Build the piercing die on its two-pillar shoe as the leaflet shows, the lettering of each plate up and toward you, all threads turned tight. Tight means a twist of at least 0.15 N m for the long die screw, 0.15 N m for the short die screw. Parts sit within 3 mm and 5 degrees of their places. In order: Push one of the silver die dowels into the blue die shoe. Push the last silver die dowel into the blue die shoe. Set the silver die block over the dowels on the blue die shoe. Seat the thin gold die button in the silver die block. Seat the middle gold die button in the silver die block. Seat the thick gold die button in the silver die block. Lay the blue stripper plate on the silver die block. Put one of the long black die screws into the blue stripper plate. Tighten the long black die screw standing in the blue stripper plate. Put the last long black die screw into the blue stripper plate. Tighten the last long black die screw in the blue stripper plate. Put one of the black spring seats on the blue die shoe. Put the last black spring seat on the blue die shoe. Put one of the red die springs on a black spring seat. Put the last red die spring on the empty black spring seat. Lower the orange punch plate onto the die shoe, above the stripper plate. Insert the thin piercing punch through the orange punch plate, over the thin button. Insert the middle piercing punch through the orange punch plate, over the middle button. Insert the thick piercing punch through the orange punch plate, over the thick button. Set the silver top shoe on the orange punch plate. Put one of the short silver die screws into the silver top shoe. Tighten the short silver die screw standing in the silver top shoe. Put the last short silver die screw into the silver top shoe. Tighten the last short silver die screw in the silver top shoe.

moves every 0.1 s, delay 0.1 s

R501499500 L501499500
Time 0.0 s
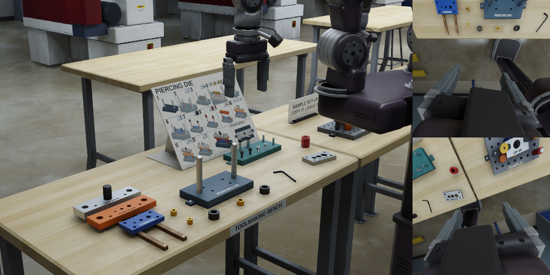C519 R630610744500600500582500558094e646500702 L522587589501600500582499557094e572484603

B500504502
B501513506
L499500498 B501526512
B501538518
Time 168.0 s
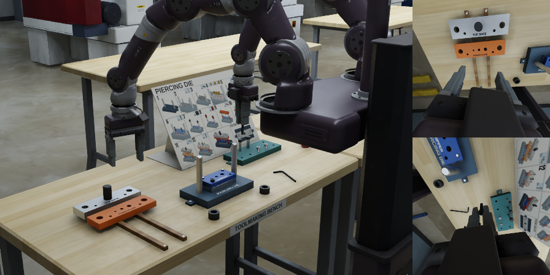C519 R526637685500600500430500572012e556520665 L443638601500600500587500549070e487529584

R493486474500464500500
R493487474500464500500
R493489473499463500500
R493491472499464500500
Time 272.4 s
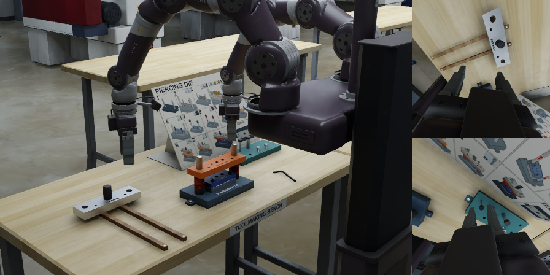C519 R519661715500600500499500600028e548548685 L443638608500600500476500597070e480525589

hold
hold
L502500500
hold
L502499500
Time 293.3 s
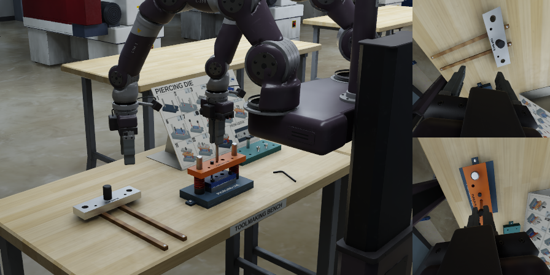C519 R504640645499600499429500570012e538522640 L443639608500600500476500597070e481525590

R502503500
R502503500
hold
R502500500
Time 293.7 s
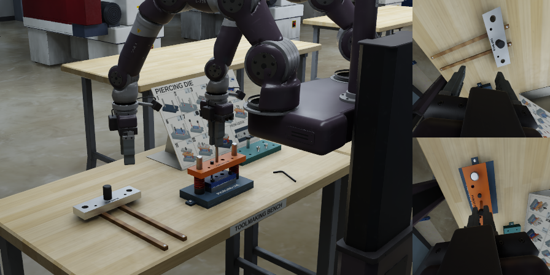C519 R504642645499600499429500570012e537523640 L443639608500600500476500597070e481525590

hold
hold
R501505500
R501512500
R501517500
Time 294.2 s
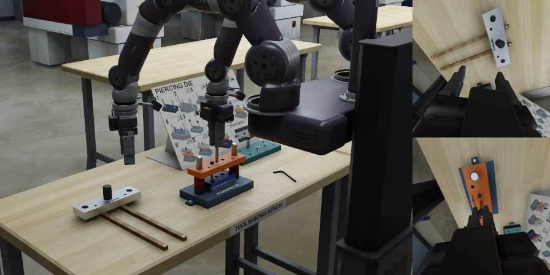C519 R504643645499600499429500570012e537524640 L443639608500600500476500597070e481525590

R501519500
R502517500
R501514500
R502511500
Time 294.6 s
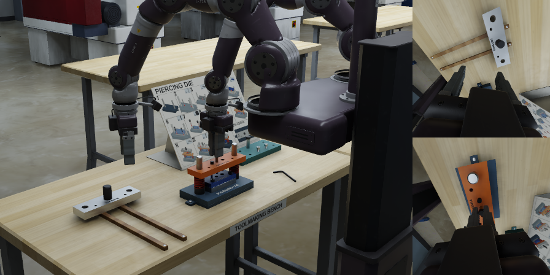C519 R504651645500600499429500570012e534531641 L443639609500600500476500597070e481525590

R502509500
hold
hold
hold
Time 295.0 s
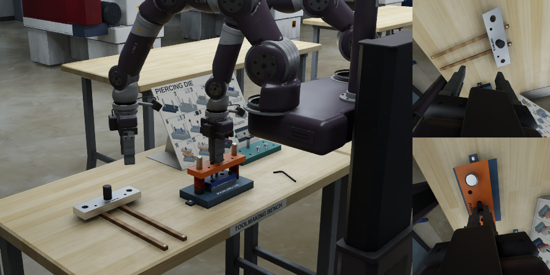C519 R504655645499600499429500570012e533534641 L443639608500600500476500597070e481525590

R502500500500500500510
R502500500500500500509
hold
hold
R501495500
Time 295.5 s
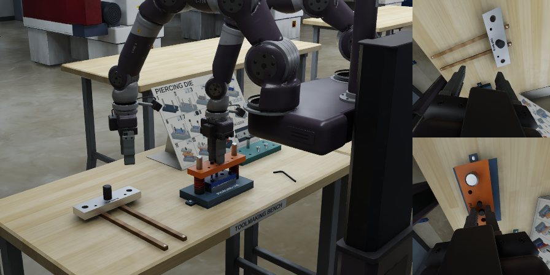C519 R504655645499600499429500570021e533534641 L443639608500600500476500597070e481525590

R501487500
R503478505500501500500
R506471514500503500500
R511473527500506500512
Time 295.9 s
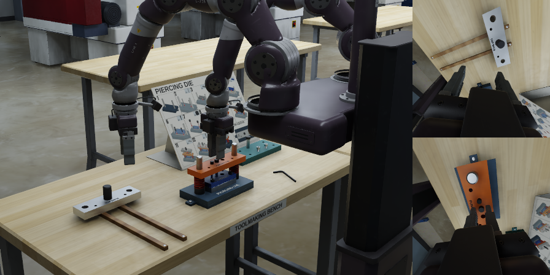C519 R504650645499600499429500571021e535530641 L443639608500600500476500597070e481525590

R515481540500509500500
R518490548500511499500
R519497551500512499500
R519501552501513500500
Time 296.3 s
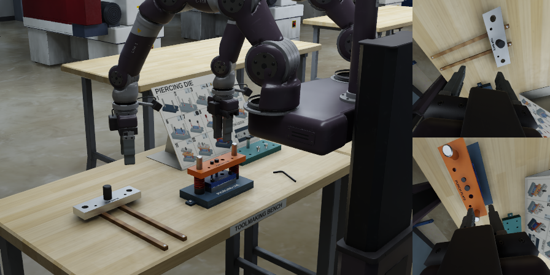C519 R510641661499600499438500579033e541523651 L443639608500600500476500597070e481525590

R519503552501514500500
R519503552501515500500
R520504552501516499500
R520504552501516499500
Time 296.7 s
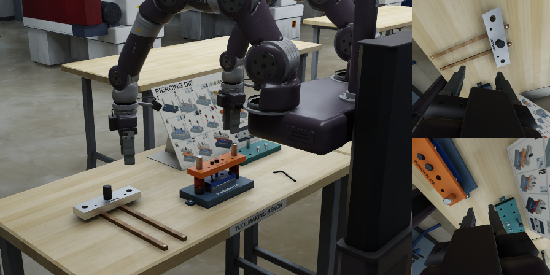C519 R518643683499600499455501590033e547524666 L443639609500600500476500597070e481525589

R520505552501515500500
R519505552501515500500
R519506552501514500500
R519509552501513500500
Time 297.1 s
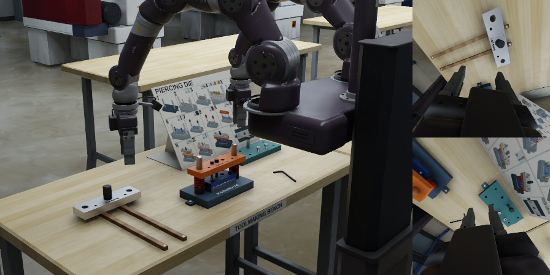C519 R526645705499600499477501597033e553529679 L443639609500600500476500597070e481525589

R519514550501512499500
R517521543501510499500
R513529534501508500500
R508529521502505500500
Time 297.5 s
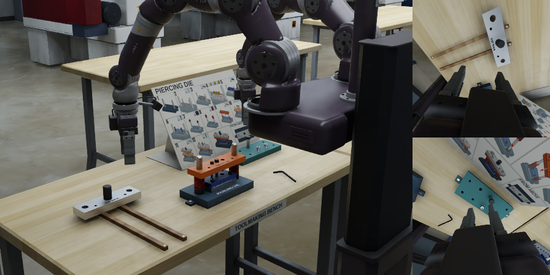C519 R533651726500600499494501600033e559539690 L443638609500600500476500597070e481525589

R504521509502503500500
R501512501
R500506499
R501504499
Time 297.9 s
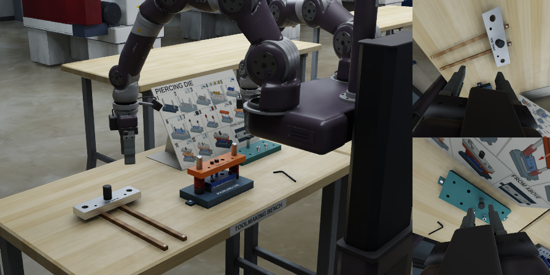C519 R535660731500600500499500600033e560549694 L443639609500600500476500597070e481525589

R501502500500500500500
hold
hold
hold
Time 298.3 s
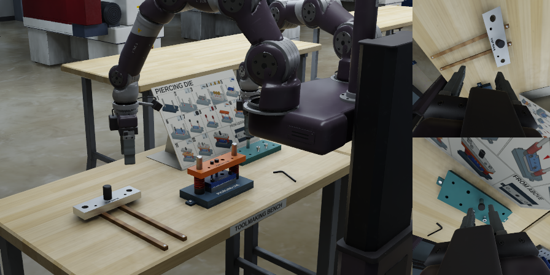C519 R535661731500600500499500600033e560551694 L443639609500600500476500597070e481525589

hold
hold
R500499499
R499499498
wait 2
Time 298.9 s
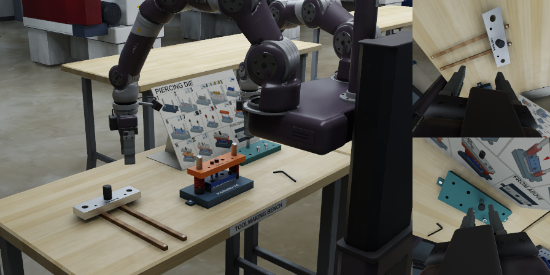C519 R535661731500600500499500600033e559551694 L443638609500600500476500597070e481525589

hold
R501504500
R500510500
R500511500
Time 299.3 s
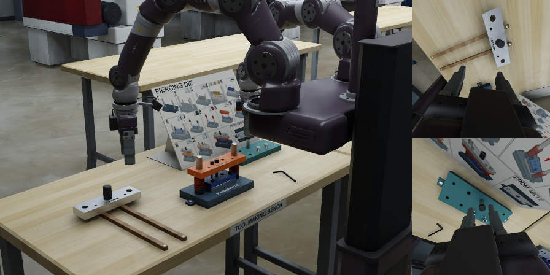C519 R535662731500600500499500600033e559551694 L443638609500600500476500597070e481525589

R500508500
R501504500
R501501499
hold
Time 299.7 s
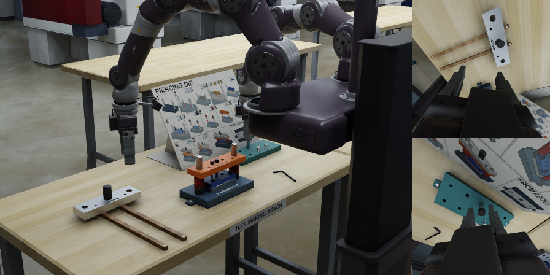C519 R534666732500600500499500600033e559555695 L443639609500600500476500597070e481525589

R501499499500500500467
hold
hold
hold
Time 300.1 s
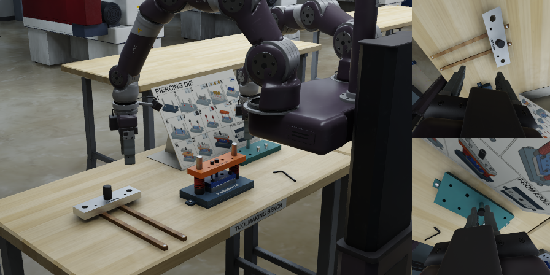C519 R534666732500600500499500600016e559555695 L443638609500600500476500597070e481525589

hold
hold
R501491499
R501483499
R500476499
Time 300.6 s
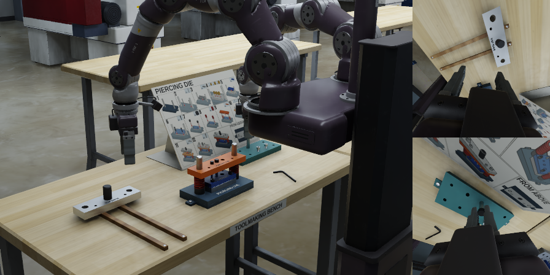C519 R534664732500600500499500600016e559554695 L443639609500600500476500597070e481525589

R500471497500499500500
R498465491500497500500
R495463482500495500500
R491466470499492500500
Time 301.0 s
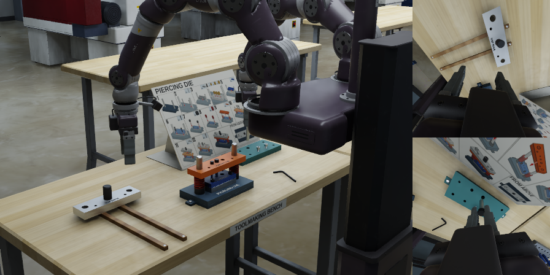C519 R534651729500600501496499600016e560543692 L443639609500600500476500597070e481525589

R488471460499490500500
R487477453499488500500
R486481451499487500500
R486485450499486500500
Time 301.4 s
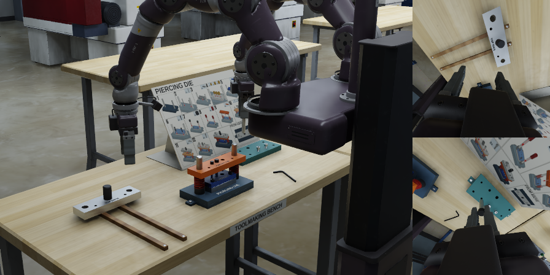C519 R528640712500600501481499598016e557528682 L443639609500600500476500597070e481525590

R486487449499485500500
R485487450499485500500
R485487449499484500500
R485487449499484500500
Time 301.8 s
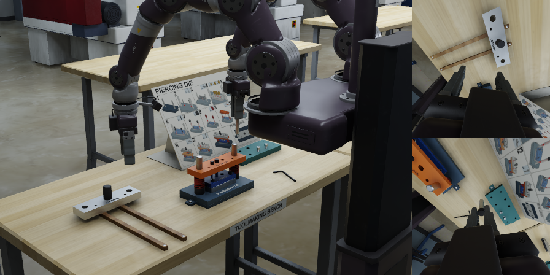C519 R521634691500600500460500592016e553520669 L443639609500600500476500597070e481525590

R486488449499485500500
R486489450499486500500
R486490450499487500500
R486495450500488500500e488494471 Le501501500
